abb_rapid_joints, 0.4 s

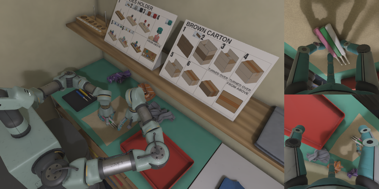R joints 96 38 -81 107 -126 126 116, 468 -171 194, 0 0 -100, 0 100 0, 142, tips 0 -82 147, 71 41 147, -71 41 147. L joints 76 24 -86 105 -140 112 43, 454 67 19, -1 0 -100, 100 -1 -1, 40, tips 0 34 147, 19 -16 145, -19 -16 144. Torso joints 293. Base. Camera 47 -579 1043, 53 46 -71, 70 -71 6
T_ROB_R: MoveAbsJ [96.4,37.9,-81.0,107.3,-125.5,125.5,116.4], vmax, fine, tool0;
T_ROB_R: g_MoveTo 142.1;
T_ROB_R: Set_thumb [0.0,-81.8,146.7];
T_ROB_R: Set_index [70.7,40.8,146.7];
T_ROB_R: Set_middle [-70.7,40.8,146.7];
T_ROB_L: MoveAbsJ [75.8,23.8,-85.7,105.3,-139.7,112.5,43.4], vmax, fine, tool0;
T_ROB_L: g_MoveTo 39.7;
T_ROB_L: Set_thumb [0.0,34.1,147.1];
T_ROB_L: Set_index [19.4,-15.6,144.5];
T_ROB_L: Set_middle [-18.9,-15.7,144.5];
Set_torso [292.8];
Set_base [0.0,0.0,0.0];

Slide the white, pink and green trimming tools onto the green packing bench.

T_ROB_L: MoveAbsJ [75.7,23.9,-85.7,105.3,-139.8,112.4,43.4], vmax, fine, tool0;
T_ROB_L: g_MoveTo 43.5;
T_ROB_L: Set_thumb [0.0,36.7,147.1];
T_ROB_L: Set_index [21.2,-17.0,144.4];
T_ROB_L: Set_middle [-21.0,-17.0,144.5];
Set_base [0.0,-0.2,0.0];
